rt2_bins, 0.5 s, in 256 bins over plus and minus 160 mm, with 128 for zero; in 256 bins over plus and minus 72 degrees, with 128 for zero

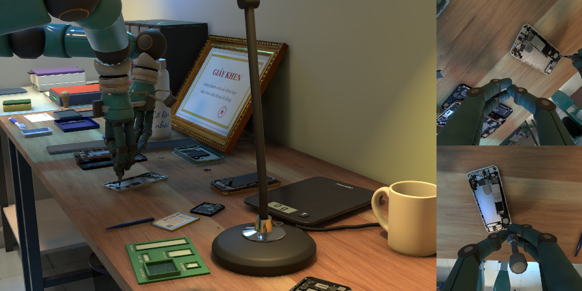R 508 -114 62, 0 0 -100, 10 -99 0, 3, tips 0 -10 145, 12 8 146, -12 12 145. L 581 20 56, -28 -12 -95, -70 -65 29, 0, tips 0 5 145, 12 -4 146, -12 -5 146. Base. Camera 172 -1256 391, 43 87 -25, 90 -45 -2

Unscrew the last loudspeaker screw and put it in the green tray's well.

0 128 128 129 128 128 128 255 128 128 128 128 128 128 128 128 128 128 128 128 128 128 128 255 128 128 128 128 129 128 128 128 128 128 128 128
